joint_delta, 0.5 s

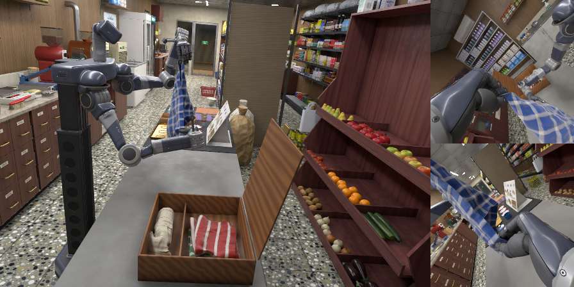R joints 26 47 -45 65 112 -91 0, 457 -15 272, -76 61 -23, 62 78 3, 0, tips 15 38 125, 24 48 125, 5 47 125, -12 47 122, -28 89 109. L joints 40 98 -21 75 117 -102 -29, 425 149 610, 21 -41 -89, -1 91 -42, 0, tips 14 -43 124, 24 -51 126, 3 -48 126, -12 -47 122, -28 -49 109. Torso joints 629. Base. Camera 590 -1517 745, 3 94 -33, 100 0 8

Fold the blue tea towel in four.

R591490499603440527533501t502521492i496489495m499495498r500501500l500501500 L557453469575464542598500t502480491i496513494m502507496r500500500l500500500 B500500500
